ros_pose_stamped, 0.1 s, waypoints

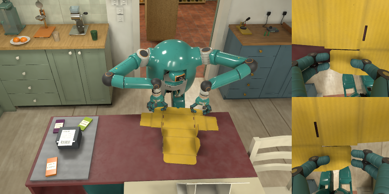R 345 -137 -2, 1 8 -100, -13 -99 -8, 43, tips 0 -30 129, 12 30 131, -12 30 131. L 383 149 0, 0 -4 -100, -13 -99 4, 43, tips 0 30 128, 12 -31 130, -12 -30 130. Base. Camera 1515 -277 1113, -76 4 -64, 5 100 0
right_pose: {position: {x: 0.3450, y: -0.1365, z: -0.0016}, orientation: {x: -0.997, y: 0.066, z: -0.005, w: 0.040}}
right_gripper: {position: 0.0433}
right_thumb: {thumb_x: 0.0000, thumb_y: -0.0305, thumb_z: 0.1289}
right_index: {index_x: 0.0115, index_y: 0.0298, index_z: 0.1305}
right_middle: {middle_x: -0.0115, middle_y: 0.0300, middle_z: 0.1305}
left_pose: {position: {x: 0.3834, y: 0.1488, z: -0.0002}, orientation: {x: 0.998, y: -0.063, z: 0.000, w: 0.018}}
left_gripper: {position: 0.0429}
left_thumb: {thumb_x: 0.0000, thumb_y: 0.0296, thumb_z: 0.1283}
left_index: {index_x: 0.0115, index_y: -0.0306, index_z: 0.1298}
left_middle: {middle_x: -0.0115, middle_y: -0.0302, middle_z: 0.1298}
base: {forward: 0.0000, left: 0.0000, turn_left: 0.000}

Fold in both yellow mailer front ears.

right_pose: {position: {x: 0.3474, y: -0.1306, z: 0.0023}, orientation: {x: -0.993, y: 0.066, z: -0.006, w: 0.096}}
right_gripper: {position: 0.0440}
right_thumb: {thumb_x: 0.0000, thumb_y: -0.0311, thumb_z: 0.1293}
right_index: {index_x: 0.0115, index_y: 0.0297, index_z: 0.1309}
right_middle: {middle_x: -0.0115, middle_y: 0.0304, middle_z: 0.1308}
left_pose: {position: {x: 0.3824, y: 0.1460, z: -0.0048}, orientation: {x: 0.998, y: -0.064, z: -0.002, w: 0.021}}
left_gripper: {position: 0.0443}
left_thumb: {thumb_x: 0.0000, thumb_y: 0.0321, thumb_z: 0.1311}
left_index: {index_x: 0.0115, index_y: -0.0298, index_z: 0.1313}
left_middle: {middle_x: -0.0115, middle_y: -0.0304, middle_z: 0.1310}
base: {forward: 0.0003, left: 0.0002, turn_left: 0.000}
